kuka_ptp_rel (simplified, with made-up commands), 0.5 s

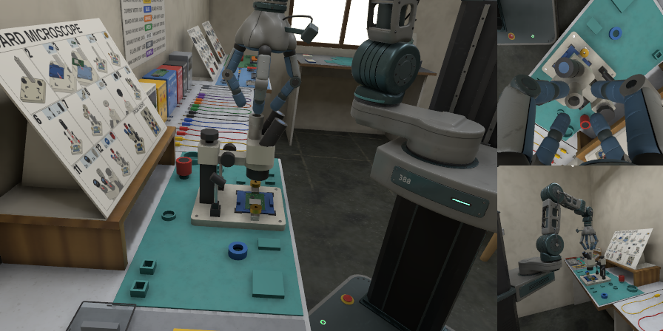R joints 86 -72 2 107 0 69 31, 395 -249 1042, 3 -1 -100, 70 -71 3, 46, tips 0 -32 158, 33 0 158, 0 33 158, -33 0 157. Torso joints 590. Base. Camera 868 204 1215, -64 -63 -43, -72 69 7

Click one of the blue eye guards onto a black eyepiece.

PTP_REL {A1 -11.70, A2 2.16, A3 9.61, A4 -4.52, A5 -0.29, A6 -4.41, A7 20.10}
GRIP(46.7)
